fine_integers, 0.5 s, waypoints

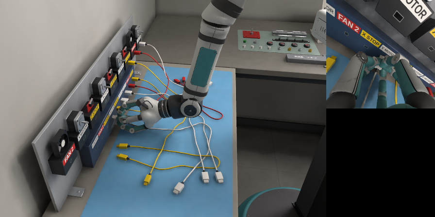R 762 -132 49, 92 -26 -31, -35 -89 -29, 9, tips 0 -11 141, 6 -2 138, 7 9 141, -3 15 143, -13 -12 143. Camera 723 708 688, -10 -80 -59, -99 14 -1
76153,-13153,4918,-24143,7334,-18332,948,0,-1138,14121,554,-210,13766,694,880,14068,-333,1526,14313,-1295,-1165,14305

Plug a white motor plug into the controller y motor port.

75841,-13085,4899,-24138,7339,-18329,0,0,29,13441,-670,187,12863,-432,-639,12819,639,-834,12587,723,387,12701
